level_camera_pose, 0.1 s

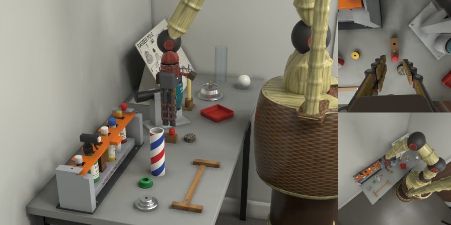R -6 775 1635, 1 100 -1, 29 0 96, 44. Camera 874, -1 42 91, 100 2 0
R498694659501600499529500596044

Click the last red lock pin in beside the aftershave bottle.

R499696659501600499529500596044
